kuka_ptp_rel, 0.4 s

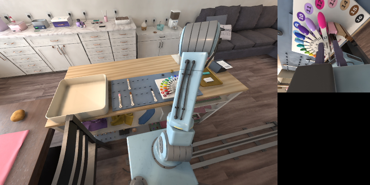R joints 14 30 -27 102 0 61 -14, 475 -273 112, 0 0 -100, -77 -64 0, 22. Torso joints 427. Camera 14 169 608, 61 -13 -78, -20 -98 0

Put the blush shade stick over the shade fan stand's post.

PTP_REL {A1 -8.20, A2 -7.97, A3 0.85, A4 6.12, A5 -4.71, A6 0.65, A7 3.05}
